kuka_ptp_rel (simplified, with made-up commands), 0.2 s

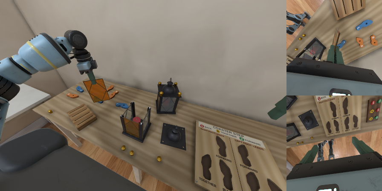R joints -3 141 39 105 134 -81 40, 438 -268 405, 0 0 -100, 0 -100 0, 110. L joints 118 68 -79 87 94 -105 -35, 491 471 299, -1 -5 -100, 81 58 -4, 3. Torso joints 442. Base. Head 23 40. Camera 172 33 592, 70 30 -65, 39 -92 0

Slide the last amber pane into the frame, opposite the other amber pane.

R: PTP_REL {A1 -0.08, A2 0.00, A3 -0.03, A4 0.08, A5 -0.03, A6 0.09, A7 0.04}
L: PTP_REL {A1 2.16, A2 -4.93, A3 0.12, A4 1.02, A5 2.56, A6 -1.12, A7 -1.07}
L: GRIP(0.5)
